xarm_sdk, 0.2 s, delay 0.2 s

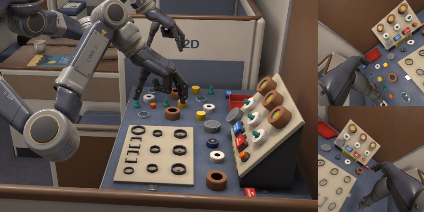R 533 -111 275, 0 0 -100, 100 0 0, 96, tips 15 -12 123, 24 105 124, 6 106 125, -10 40 66, -21 39 60. L 520 309 267, 0 0 -100, -100 0 0, 96, tips 15 12 123, 24 -105 124, 6 -106 125, -10 -40 67, -21 -39 60. Base. Camera 595 -990 699, -6 89 -46, 100 7 0
right.set_servo_cartesian([533.1, -110.7, 275.4, 179.9, 0.2, 90.2])
right.set_gripper_position(850)
right.move_thumb(15.1, -12.3, 123.0)
right.move_index(23.9, 105.4, 124.4)
right.move_middle(5.9, 106.3, 125.3)
right.move_ring(-9.9, 40.0, 66.2)
right.move_little(-21.2, 39.3, 59.9)
left.set_servo_cartesian([519.7, 309.2, 267.0, -179.9, -0.2, -90.0])
left.set_gripper_position(850)
left.move_thumb(15.1, 12.3, 123.0)
left.move_index(23.9, -105.4, 124.3)
left.move_middle(5.9, -106.2, 125.3)
left.move_ring(-9.7, -40.3, 66.5)
left.move_little(-20.9, -38.7, 60.1)
base.move(0.0, 0.0, 0.0)

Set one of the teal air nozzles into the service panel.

right.set_servo_cartesian([537.8, -112.9, 272.9, 180.1, 0.1, 90.2])
right.move_thumb(14.9, -12.0, 123.1)
right.move_index(23.5, 105.5, 124.3)
right.move_middle(5.5, 106.3, 125.3)
right.move_ring(-10.0, 40.2, 65.6)
right.move_little(-21.0, 39.5, 60.1)
left.set_servo_cartesian([524.5, 306.9, 265.4, -180.2, -0.1, -90.0])
left.move_thumb(15.1, 12.0, 123.1)
left.move_index(23.5, -105.5, 124.3)
left.move_middle(5.5, -106.2, 125.3)
left.move_ring(-9.8, -40.4, 66.2)
left.move_little(-20.7, -38.7, 60.1)
base.move(80.4, -0.9, 0.0)
